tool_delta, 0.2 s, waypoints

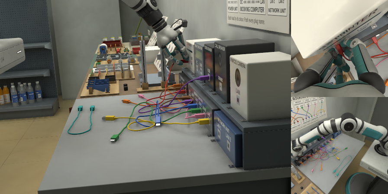R 138 231 1618, 54 84 4, -84 54 -6, 36, tips 0 28 100, 19 -9 147, 11 20 149, -16 22 148, -19 -7 148. Base. Camera 379, -2 23 97, 100 7 0

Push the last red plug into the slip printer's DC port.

R499498499500500500499t500500500i503496502m501499500r500500500l500500500 B500500500
